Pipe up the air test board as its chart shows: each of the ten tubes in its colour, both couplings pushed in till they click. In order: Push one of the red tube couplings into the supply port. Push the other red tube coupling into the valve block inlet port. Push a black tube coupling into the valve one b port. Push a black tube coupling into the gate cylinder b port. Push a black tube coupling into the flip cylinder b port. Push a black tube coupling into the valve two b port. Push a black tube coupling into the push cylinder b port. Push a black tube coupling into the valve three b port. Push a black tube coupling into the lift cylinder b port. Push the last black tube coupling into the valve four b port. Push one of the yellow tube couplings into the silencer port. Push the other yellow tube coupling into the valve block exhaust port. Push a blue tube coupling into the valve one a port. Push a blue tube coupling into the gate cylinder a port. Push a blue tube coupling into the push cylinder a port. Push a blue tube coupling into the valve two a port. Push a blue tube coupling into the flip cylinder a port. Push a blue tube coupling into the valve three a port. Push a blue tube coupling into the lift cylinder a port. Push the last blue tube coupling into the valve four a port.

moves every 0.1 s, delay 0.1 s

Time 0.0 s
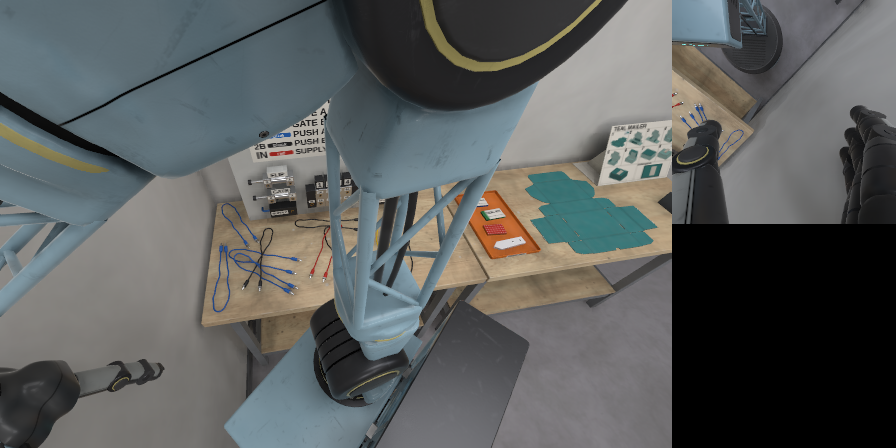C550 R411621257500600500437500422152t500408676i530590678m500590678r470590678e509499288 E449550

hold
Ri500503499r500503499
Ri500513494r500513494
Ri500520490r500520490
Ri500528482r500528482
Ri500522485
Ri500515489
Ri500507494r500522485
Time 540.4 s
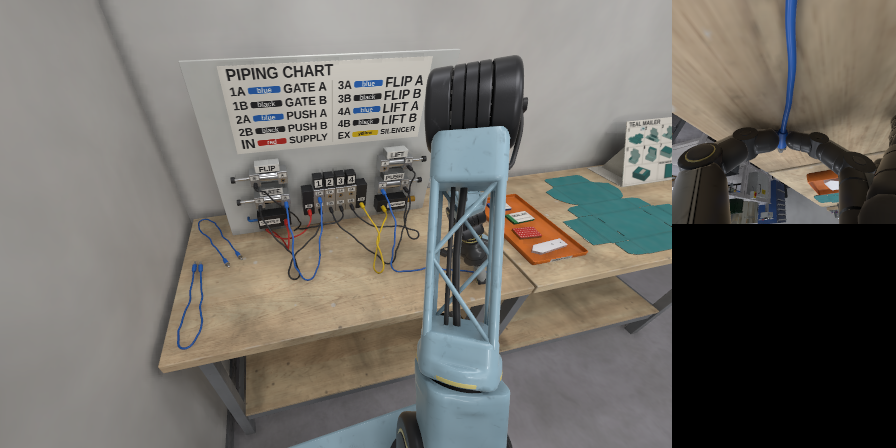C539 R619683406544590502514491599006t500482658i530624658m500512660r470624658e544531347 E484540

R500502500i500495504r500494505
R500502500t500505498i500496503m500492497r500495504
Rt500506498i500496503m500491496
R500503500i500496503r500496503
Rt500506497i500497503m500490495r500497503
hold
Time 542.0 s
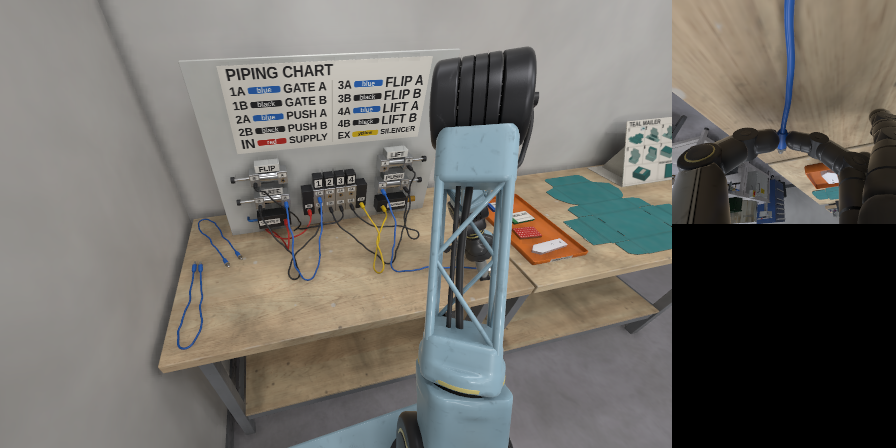C539 R619674406544590503512490599006t500482658i530607670m500512661r470608670e544525340 E484540

R482460494504481501500i500493504m500484491r500494503e489471452
R477465492504477502500i500492504r500495503e490472450
R477474493504477502500t500511494i500493504m500482489r500495502e498478455
R479482495504478503500t500513492i500494503m500479486r500495502e506482459
R479484494504478503500m500478486e512485459
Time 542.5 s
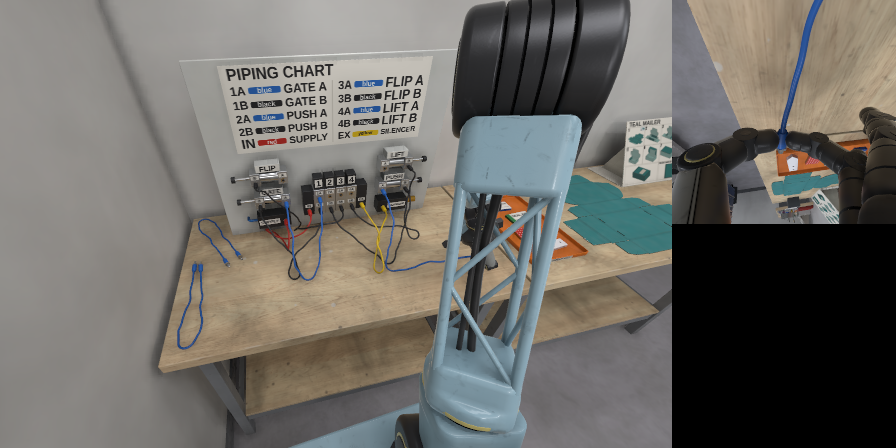C539 R607657403536590527473483595006t500482658i530598675m500512661r470599675e542512315 E484540

R481485494503481503500t500514491i500499500m500477485r500498501e514487463
R484488496502484503500t500515491i500502499r500501500e513491471
R486490498502486503500m500476484e512494476
R486491498502487503500t500516490r500501499e511495478
R486491497502487503500m500475483e509495480
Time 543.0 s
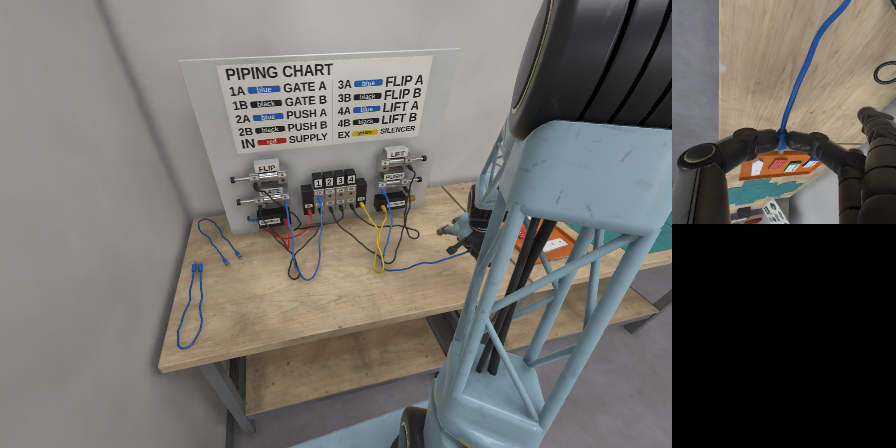C539 R598650401522589540447477581006t500482659i530598675m500512661r470598675e548507300 E484540

R486491498502487503500
R482491499502487503500t500517489m500474481
R477491499502486503500i500499500m500473481r500499501
R473492500501484504500
R470492501501484504500t500518488i500498501m500472479r500498501
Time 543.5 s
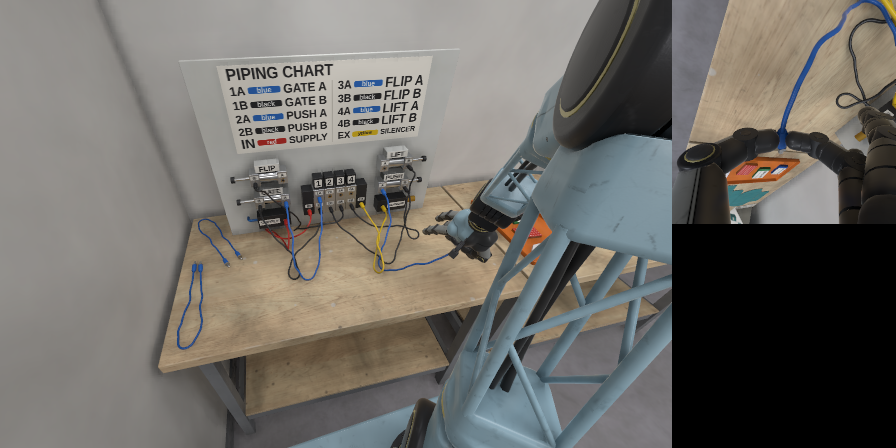C539 R587645400507588546428472564006t500482659i530597675m500512661r470598675e550505290 E484540

R461493504501483504500
R451495506501482504500i500498501r500498501
R446496508501482505500
R446496508501482505500
R446496507501482505500
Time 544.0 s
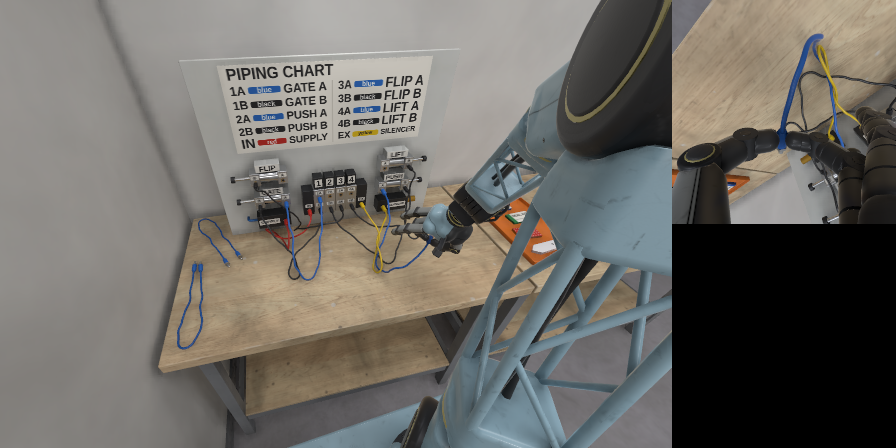C539 R561642403486587547414466537006t500482659i530595676m500512661r470596676e548505288 E484540

R445497507500482505500
R445497508500482505500
R445497509500482505500
R445496508499482505500
R446496508499482505500
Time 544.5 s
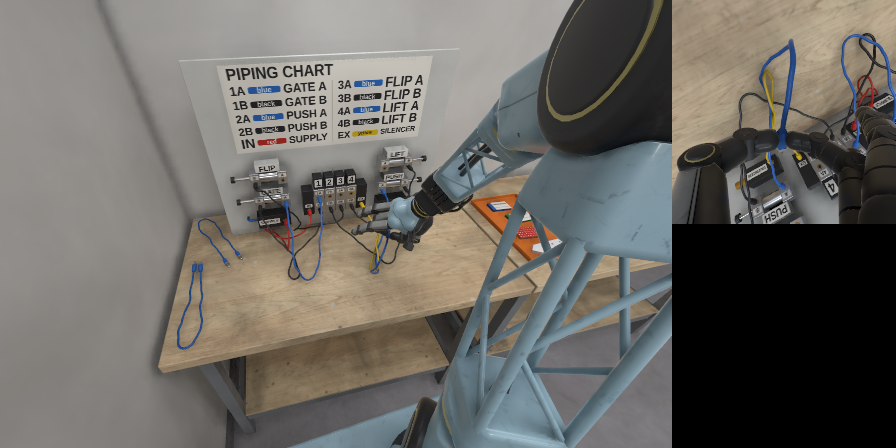C539 R530640407465586538409460507006t500482659i530595676m500512661r470595676e548505293 E484540

R447497509499483504500
R449498512499484504500
R455500520499486504500t500517489i500499501m500474481r500498501
R464502529499489503500m500473481
R474504539499494502500t500518488i500499500m500472479r500499500
